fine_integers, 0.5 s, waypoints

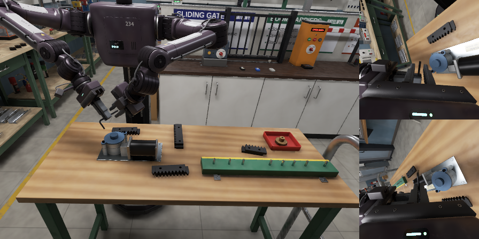R 497 -6 176, 36 61 -71, -35 -61 -71, 4. L 469 20 182, -35 -61 -71, 35 61 -70, 22. Base. Camera 1147 228 587, -84 4 -54, 2 100 5
49696,-624,17634,-22901,6143,-2577,395,46932,1958,18189,-7056,-26431,10901,2152,0,0,0

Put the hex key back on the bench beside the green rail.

49734,-576,17583,-22904,6138,-2545,2194,46938,1954,18202,-7056,-26432,10902,0,-11,6,0
